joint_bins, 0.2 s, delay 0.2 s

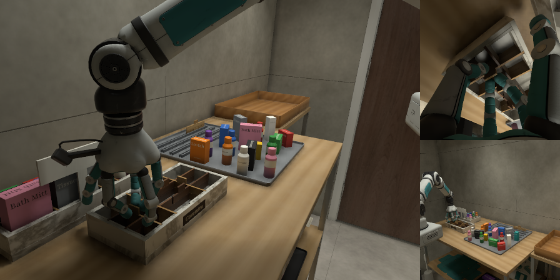R joints -29 60 64 -5 59 132, 655 316 64, -1 -9 -100, -18 -98 9, 16, tips 0 -16 146, 89 -29 145, 9 13 147, -9 13 147, -43 -14 147. Torso joints 721. Base. Camera 377 707 354, 32 -89 -32, -94 -35 5

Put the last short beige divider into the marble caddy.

128 118 129 128 137 127 26 128 128 128 128 128 128 128 128 128 128 128 128 128 128 128 128 128 128 128
